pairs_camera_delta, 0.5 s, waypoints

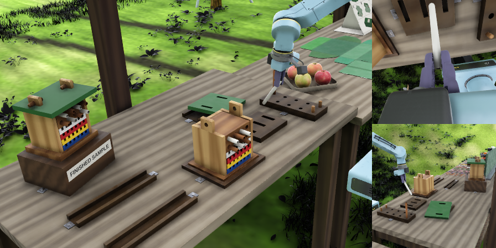R 302 -137 1448, -2 83 56, 70 -39 60, 11. Base. Camera 771, -8 -88 -47

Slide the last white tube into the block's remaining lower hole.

position x=+11 y=+123 z=-153 rotation rx=+24.6 ry=-13.7 rz=+21.1 grip=-3 | base forward=+0 left=+0 turn_left=+0.0
